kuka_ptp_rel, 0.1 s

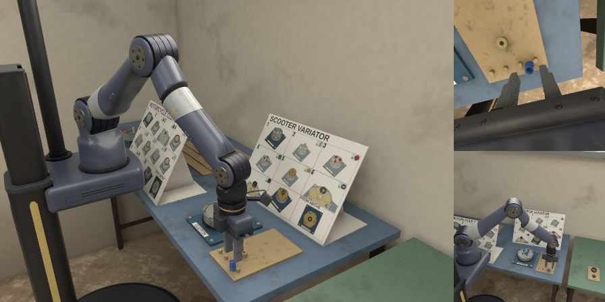R joints 71 62 68 0 50 -71, 236 -518 64, 0 0 -100, -1 -100 0, 34. Torso joints 574. Base. Camera -159 -1182 639, 47 80 -37, 86 -51 -2

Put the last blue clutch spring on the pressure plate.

PTP_REL {A1 -0.02, A2 0.77, A3 -0.15, A4 0.00, A5 -0.62, A6 0.02}
